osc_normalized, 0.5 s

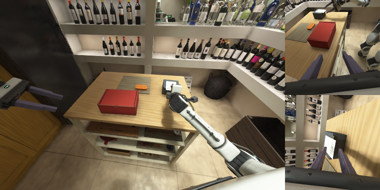R 595 -339 89, 82 -39 -42, -38 18 -91, 42. L 552 302 173, 2 -77 -64, -100 -3 0, 70. Base. Head -14 42. Camera 151 -20 503, 72 -18 -67, -24 -97 0

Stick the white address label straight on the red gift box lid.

[0.096, -0.048, 0.011, 0.000, 0.002, -0.005, 0.97, 0.000, 0.000, 0.000, 0.000, 0.000, 0.000, -0.10, 0.000, 0.000, 0.000, 0.000, 0.000]
